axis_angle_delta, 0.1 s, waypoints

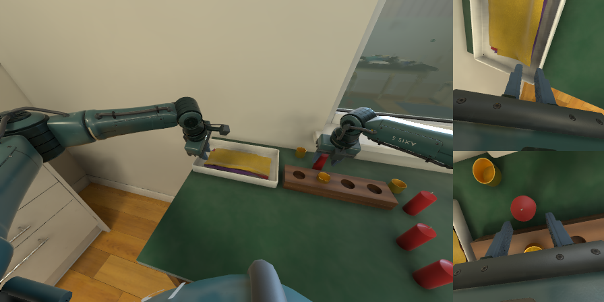R 625 -259 74, 31 -1 -95, -8 -100 -1, 56. L 546 174 109, 38 -4 -93, -92 7 -38, 21. Base. Camera 114 16 481, 77 15 -62, 19 -98 0

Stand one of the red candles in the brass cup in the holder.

right position: 2.9 -0.2 -1.0; rotation: -0.10 -0.61 -0.79 0.6
left position: 0.0 0.0 -0.1
base: 0.0 -0.1 0.0
